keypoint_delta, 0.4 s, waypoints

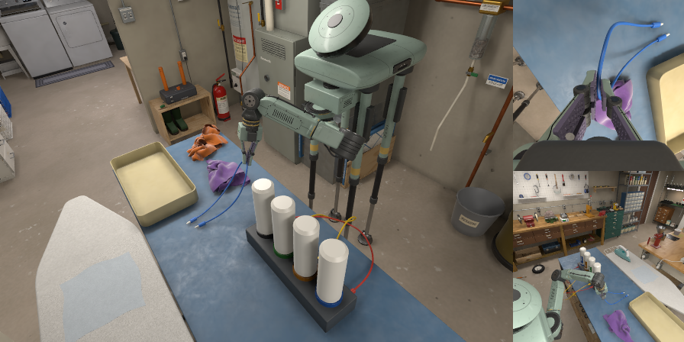R -105 731 957, -21 97 -16, -95 -24 -21, 5. Base. Camera 922, -6 64 77, 100 9 0

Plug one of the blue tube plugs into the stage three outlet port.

R569623515532503525541513528 B500500500
